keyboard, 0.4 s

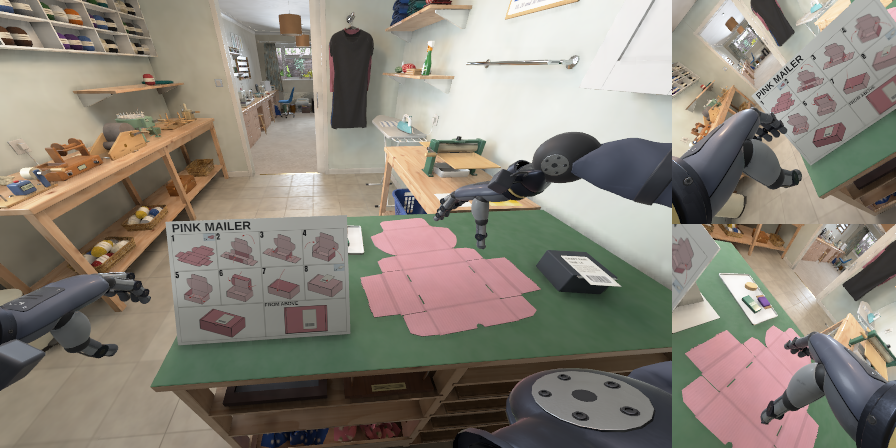R 283 306 418, 0 100 0, -43 0 91, 96, tips 15 -12 123, 21 106 124, 4 106 125, -13 107 122, -28 104 102. L -335 330 202, 0 97 23, -2 23 -97, 63, tips 15 -9 125, 21 -86 125, 4 -88 125, -12 -87 122, -27 -89 109. Base. Head -25 35. Camera 557, 0 57 82, 100 0 0

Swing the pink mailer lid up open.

L> a7 f5 s4 i1 e1 thumb 0 2 0 index 0 -2 0
